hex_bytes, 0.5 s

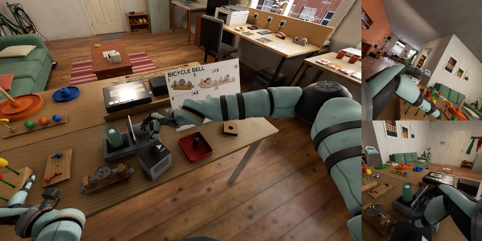R -117 412 328, -57 76 -33, -51 -1 86, 43, tips 12 12 104, 18 68 106, 4 67 105. L -435 382 131, -60 9 80, 78 29 55, 81, tips 13 10 103, 18 -89 104, 3 -89 105. Base. Head -6 38. Camera 591, 1 72 69, 100 -2 0

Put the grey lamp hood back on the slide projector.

6D76336F089C81274E7AC8027E77FF7FF7F28008018097FE8068067F8800800800000800800800800800800800800800800800800800800
